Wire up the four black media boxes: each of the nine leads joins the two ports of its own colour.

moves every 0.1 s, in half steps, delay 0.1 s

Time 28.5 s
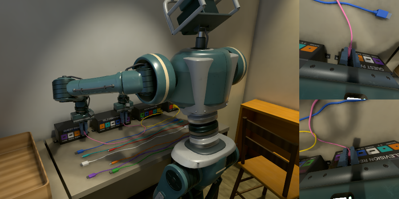C520 R461645538498600502419499442010e532565540 L411644504499600502418500443010e420561434

R486500527 L484502523
R484500528 L483502526
R484498528504502502500 L481502527507500505500
R483500531 L480502530
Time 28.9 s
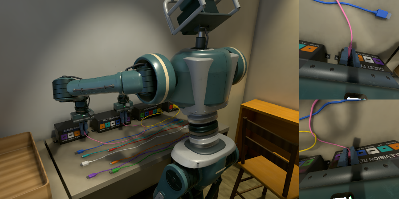C520 R461645539498600502419500442010e532565540 L411644504499600501418500443010e420561435

hold
hold
hold
R491498517500502500500 L490500515505500501500
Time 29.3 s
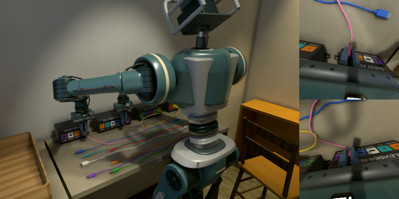C520 R461645539498600502419500442010e531565540 L411644504499600501418500443010e420561435

R499498505496502498500 L499500503502500499500
R501498502496502498500 L502498496499500498500
R503498501 L504500495
hold
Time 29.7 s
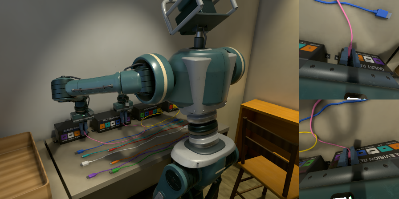C520 R461645538500600500418500443010e532565541 L411644504500600501418500443010e420560434

hold
hold
L503500498
R499498503500500500510 L502500499499500498511
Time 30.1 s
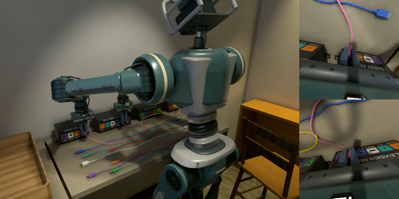C520 R462645539500600500418500443010e532564541 L411644504500600501418500443010e420560434

hold
L500500500500500500500
L499500498
R500496500 L499498498
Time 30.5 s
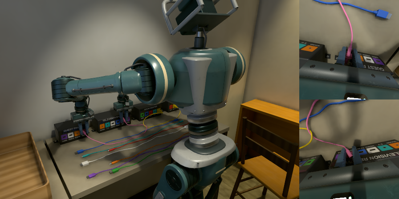C520 R462645539500600500418500443020e532564540 L411644504500600501418501443021e420561434

R500476500500502500500 L500490500
R505456501500508500510 L500482500
R530458508500520500500 L500474500500494500500
R554472517500530500500 L501472497500486500500
